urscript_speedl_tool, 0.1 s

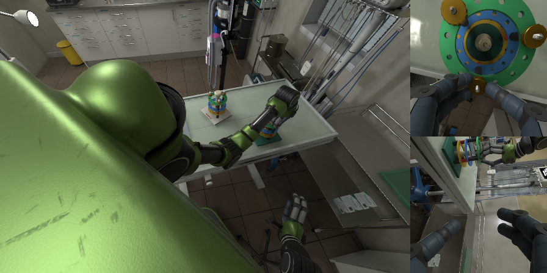R 340 615 104, 46 17 87, 8 -99 15, 49, tips 0 -34 145, 12 33 146, -12 33 146. L 400 644 505, 0 100 0, 90 0 43, 16, tips 0 17 145, 12 -15 146, -12 -15 147. Base. Head 52 57. Camera 812, 0 84 55, 100 0 0

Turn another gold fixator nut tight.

speedl(in_tool([0.000, 0.000, 0.000, 0.00, 0.00, 0.00]), a=5) # right
rq_move(155) # right
set_thumb([0.000, 0.000, 0.000]) # right
set_index([0.000, 0.000, 0.000]) # right
set_middle([0.000, 0.000, 0.000]) # right
speedl(in_tool([-0.004, -0.003, 0.002, 0.01, 0.00, 1.84]), a=5) # left
rq_move(254) # left
set_thumb([0.000, 0.000, 0.000]) # left
set_index([0.000, 0.000, 0.000]) # left
set_middle([0.000, 0.000, 0.000]) # left
set_base([0.000, 0.000, 0.00])
set_head([0.00, 0.00])
